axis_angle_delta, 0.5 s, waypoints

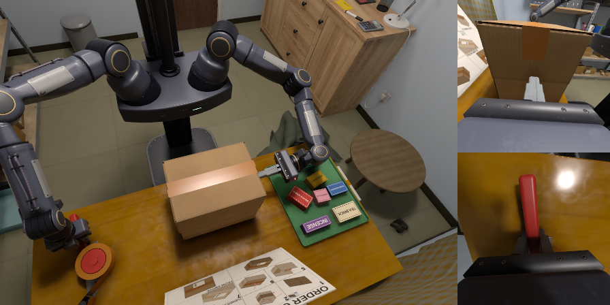R 522 -449 21, 0 -1 -100, -19 98 -1, 22. L 525 199 131, -4 -98 -21, -100 4 0, 0. Base. Camera 838 -96 918, -47 23 -85, 34 94 7

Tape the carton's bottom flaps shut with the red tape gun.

right position: 0.0 0.1 0.0; rotation: 1.00 -0.09 -0.01 0.7; gripper: 5.9
left position: 0.0 0.0 0.0
base: 0.0 0.0 0.0
